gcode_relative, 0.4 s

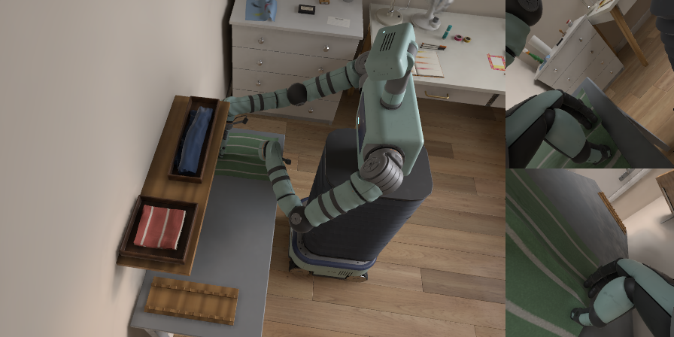R 609 -29 813, 13 0 -99, 11 99 1, 30, tips 13 17 105, 18 64 106, 4 55 105. L 391 -32 813, 1 -2 -100, 5 100 -2, 33, tips 12 -10 104, 18 -56 105, 4 -56 105. Base. Camera 417 903 2111, 3 -55 -83, -99 -11 4

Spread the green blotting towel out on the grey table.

T1 G91 G1 X-0.3 Y2.0 Z0.2 A0.0 B0.0 C0.0 S15.5
T1 M100 (thumb) -0.2 4.9 0.1
T1 M100 (index) -0.1 -5.7 0.2
T1 M100 (middle) 0.0 -5.6 0.1
T2 G91 G1 X-0.1 Y-2.7 Z-0.5 A0.0 B0.0 C0.0 S10.8
T2 M100 (thumb) 0.1 -2.5 0.0
T2 M100 (index) -0.1 4.7 0.0
T2 M100 (middle) 0.0 5.6 0.1
